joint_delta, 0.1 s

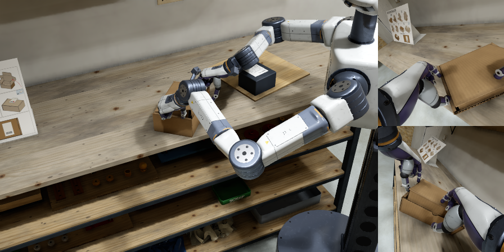R joints 72 29 -81 114 25 -81 88, 571 -12 121, 26 19 -95, 96 -3 26, 41, tips 15 8 124, 15 85 126, 6 44 75, -10 40 66, -22 39 60. L joints 61 35 -57 92 51 -66 53, 656 110 98, -1 -34 -94, -100 3 0, 37, tips 15 -11 124, 15 -82 124, 6 -43 74, -10 -41 66, -22 -39 60. Torso joints 692. Base. Camera 168 1437 1121, 24 -76 -61, -96 -28 -3

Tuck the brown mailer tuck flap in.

R488502494505487501507498t500500500i500495500m500500500r500500500l501500499 L496499497497496504500499t499500501i500500501m500500499r500500500l500500500 B500500500
